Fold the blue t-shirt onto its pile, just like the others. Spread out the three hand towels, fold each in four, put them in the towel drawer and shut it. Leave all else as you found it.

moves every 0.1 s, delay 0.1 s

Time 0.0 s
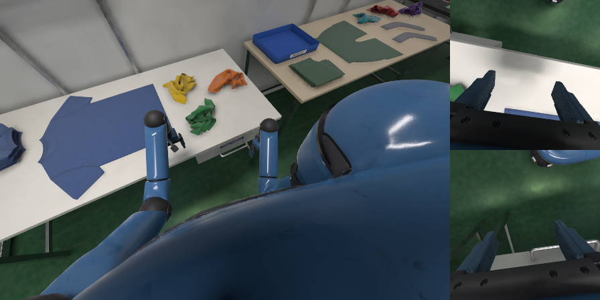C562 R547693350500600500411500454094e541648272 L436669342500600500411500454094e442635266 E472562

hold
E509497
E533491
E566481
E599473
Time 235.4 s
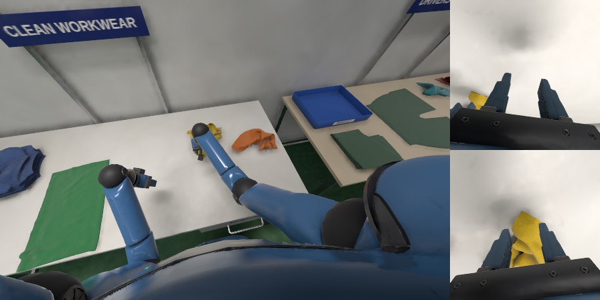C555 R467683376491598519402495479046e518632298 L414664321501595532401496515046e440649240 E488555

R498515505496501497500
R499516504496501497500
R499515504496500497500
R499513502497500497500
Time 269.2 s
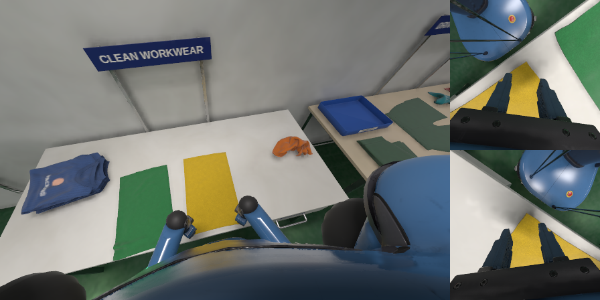C555 R523713293500600501445501417045e568644228 L455714279501600500417500555043e438644202 E488555

B499475500
B498470500
B498466500
B498462501
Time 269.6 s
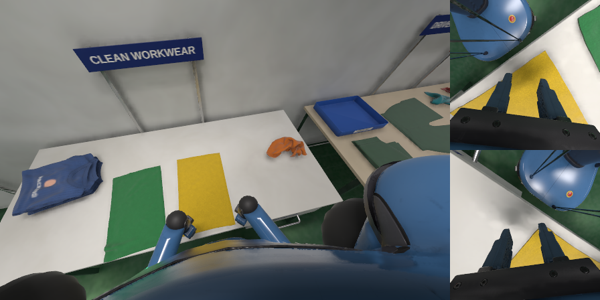C555 R522713293500600500445500417045e566644227 L455714279500600500417500555043e435644202 E488555

B498458501
B497454500
B497452500
B497450500
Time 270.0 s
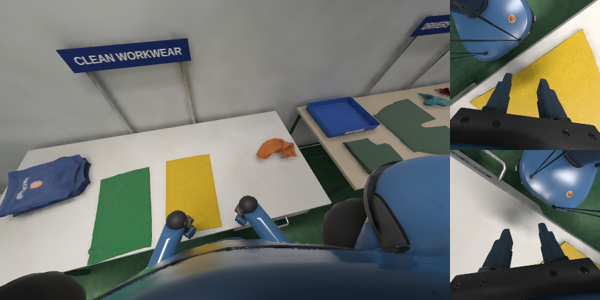C555 R522713293500600500445500417045e565644227 L455714279500600500417500555043e435644202 E488555

B497447500
B497445500
B497445500
B497445500
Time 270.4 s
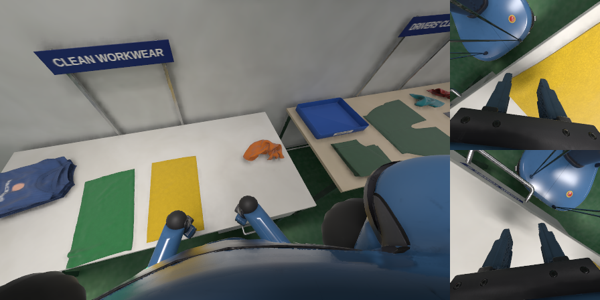C555 R522713293500600501445500417045e564644227 L455714279500600500417500555043e434644202 E488555

B497446500
B497446500
B497448500
B497450500
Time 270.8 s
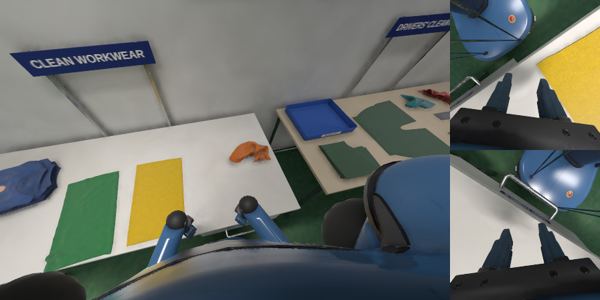C555 R522713293500600500445500417045e564644227 L455714279500600500417500555043e434644202 E488555

B497453500
B498456501
B498460501
B498463500
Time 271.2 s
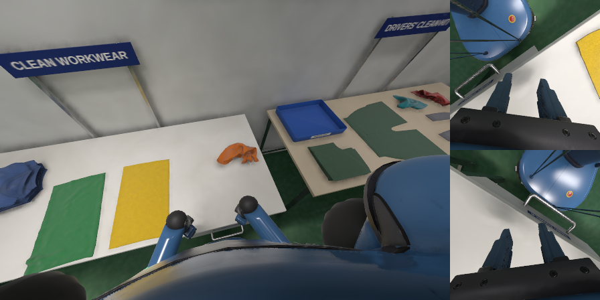C555 R522713293500600501445500417045e564644227 L454714279500600500417500555043e434644202 E488555

B498468500
B499473500
B499478500
B499483500
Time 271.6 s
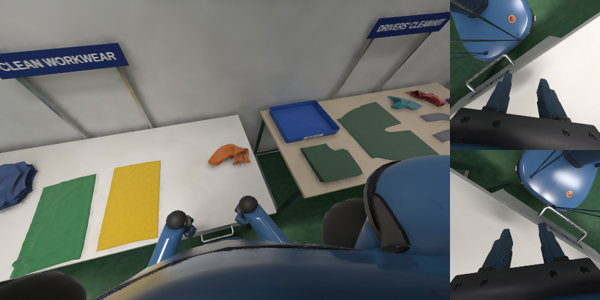C555 R522713293500600500445500417045e566644228 L454714279500600500417500555043e436644202 E488555

B499489500
B500495500
hold
hold
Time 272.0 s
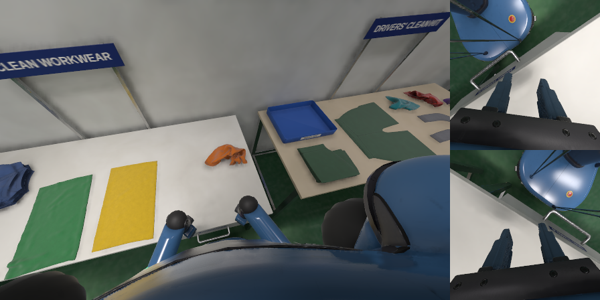C555 R522713293500600500445500417045e566644228 L454714279500600500417500555043e436644202 E488555

hold
hold
hold
R502498502501502501500 L503499503501501500500
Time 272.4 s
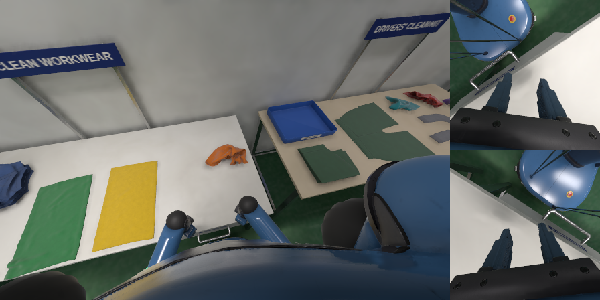C555 R522713293500600500445500417045e568644228 L455714279500600500417500555043e437644202 E488555

R503496504502505501500 L504497507502502499500
R505493507503506501500 L506495513502503498500
R508491510503506501500 L508494518502503498500
R511488513502506502500 L512493523502503499500
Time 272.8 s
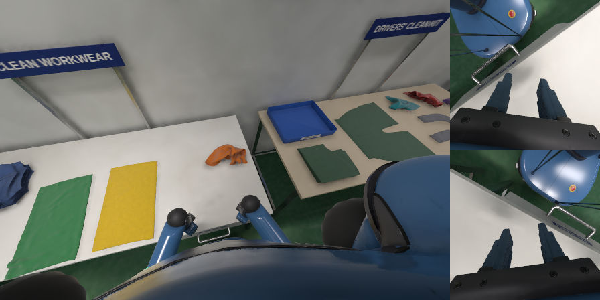C555 R524711296498600504439502421045e567644226 L457712284502600503419500558043e437645204 E488555

R513486515502506502500 L515491527503503499500
R515484518503506501500 L517488532503503498500
R517481520503505501500 L518487535502503498500
R518479522503505501500 L520487539502503499500
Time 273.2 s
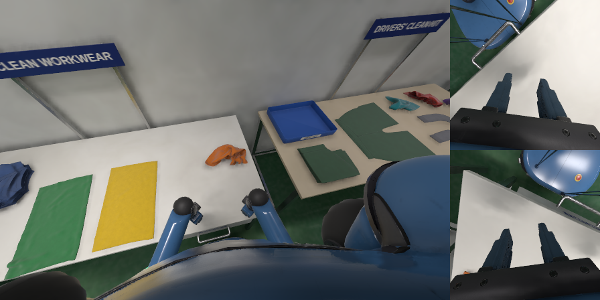C555 R529706302496600507433503426045e562644224 L463708294504600506421500561043e438648214 E488555

R519478524503506501500 L521486541502503499500
R520478524502506501500 L522485542502502498500
R521477524502506501500 L522485543503502498500
R520477524503505501500 L523485543503503499500
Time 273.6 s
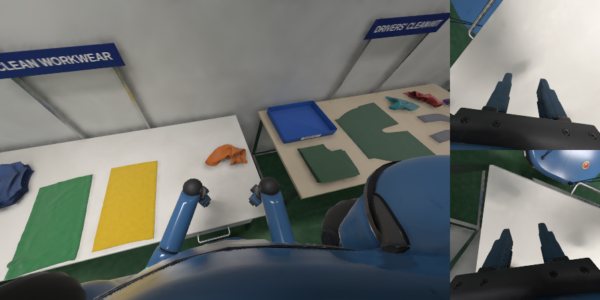C555 R539695313495599512426504433045e554645226 L473702314507599509424499565043e443650231 E488555

R520477524503505501500 L523484543502503499500
R521477524502505501500 L522484542502502498500
R521477524502505501500 L522485542502502498500
R520478524502506500500 L522485542502503499500
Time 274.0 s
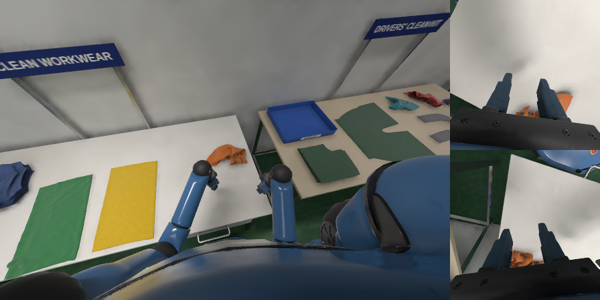C555 R548684324493598516421505439045e549648236 L483695333509599512426499568043e450648250 E488555

R520478524502506500500 L523484543503503499500
R520477524503506501500 L523484543503503498500
R520477523504506501497 L521485541503503498500
R518479522505505501500 L520486538503503498500
